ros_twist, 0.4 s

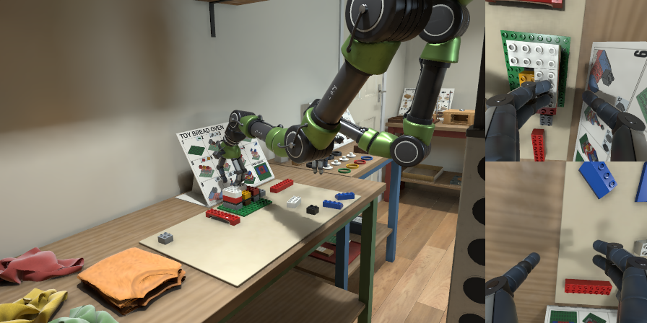R 480 -287 902, 0 1 -100, -19 98 1, 74, tips 0 -46 146, 12 45 147, -12 45 147. L 688 17 894, 0 0 -100, 100 -3 0, 43, tips 0 31 146, 12 -29 145, -12 -29 145. Base. Camera -192 996 1317, 62 -74 -26, -77 -63 -4

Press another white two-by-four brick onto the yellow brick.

right_twist: {linear: {x: 0.000, y: 0.000, z: 0.000}, angular: {x: 0.00, y: 0.00, z: 0.00}}
right_gripper: {position: 0.075}
right_thumb: {thumb_x: 0.000, thumb_y: 0.000, thumb_z: 0.000}
right_index: {index_x: 0.000, index_y: 0.000, index_z: 0.000}
right_middle: {middle_x: 0.000, middle_y: 0.000, middle_z: 0.000}
left_twist: {linear: {x: 0.000, y: 0.001, z: -0.003}, angular: {x: 0.00, y: 0.00, z: 0.00}}
left_gripper: {position: 0.046}
left_thumb: {thumb_x: 0.000, thumb_y: 0.000, thumb_z: 0.000}
left_index: {index_x: 0.000, index_y: -0.003, index_z: 0.005}
left_middle: {middle_x: 0.000, middle_y: -0.006, middle_z: 0.005}
cmd_vel: {linear: {x: 0.000, y: 0.000}, angular: {z: 0.000}}
